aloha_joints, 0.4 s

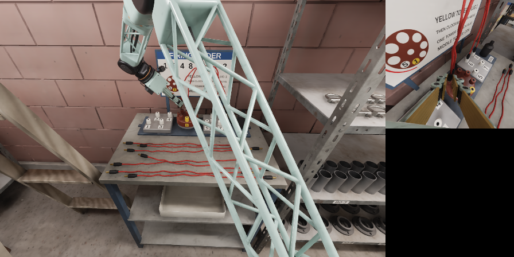R joints -20 41 85 -46 63 114, 924 94 160, 23 -60 -77, -93 -36 0, 15. Torso joints 28. Base. Head -12 37. Camera 65 192 612, 78 -17 -60, -21 -98 0
[-0.349, 0.713, 1.481, -0.808, 1.095, 1.993, 0.09, 0.028, 0.000, 0.000, 0.000, -0.211, 0.643]

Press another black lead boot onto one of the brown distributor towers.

[-0.348, 0.714, 1.486, -0.814, 1.090, 1.998, 0.00, 0.028, 0.000, 0.000, 0.000, -0.212, 0.643]
